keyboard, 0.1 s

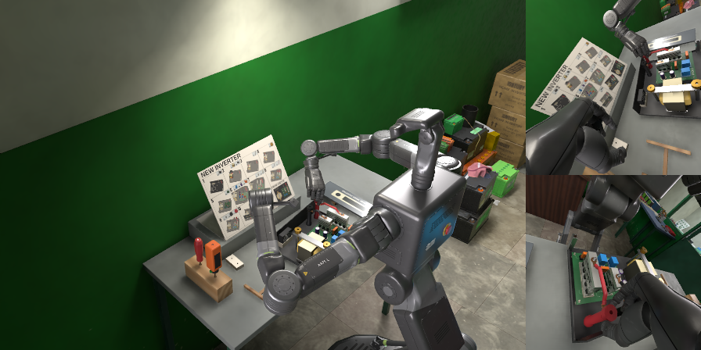R 222 1267 1619, 0 100 0, 21 0 -98, 13, tips 15 26 124, 15 64 126, 7 43 74, -10 40 66, -22 39 59. L 4 1103 1267, 0 100 0, 0 0 -100, 19, tips 15 -23 124, 15 -71 125, 6 -43 74, -10 -40 66, -22 -39 59. Base. Camera 1375, 0 57 82, 100 1 0

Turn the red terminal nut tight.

R> s1 e4 x13 thumb 0 6 -1 index 1 -6 -2 middle 0 -1 -2 ring 0 0 -3 little 0 0 -1
